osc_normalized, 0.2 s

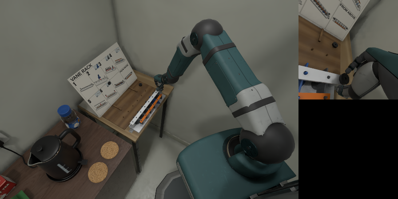R 661 46 81, 6 -8 -99, 98 18 4, 20, tips 15 22 124, 16 71 125, 6 43 74. Base. Camera -9 342 878, 59 -20 -79, -32 -95 0

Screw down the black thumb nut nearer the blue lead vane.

[-0.001, 0.006, -0.005, -0.122, -0.051, 0.159, 0.58, 0.000, 0.000, 0.000, 0.000, 0.000, 0.000, 0.000, 0.000, 0.000, 0.000, 0.000, 0.000]
